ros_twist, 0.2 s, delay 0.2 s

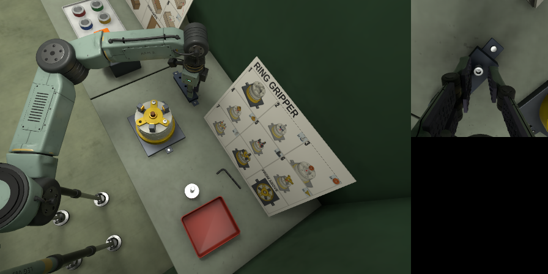R 753 209 47, 0 0 -100, -69 -72 0, 21. Base. Camera 537 -190 760, 24 27 -93, 90 -42 11

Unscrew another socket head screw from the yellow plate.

twist: {linear: {x: -0.073, y: -0.017, z: 0.114}, angular: {x: 0.01, y: -0.01, z: -1.36}}
gripper: {position: 0.021}
cmd_vel: {linear: {x: 0.000, y: 0.000}, angular: {z: 0.00}}
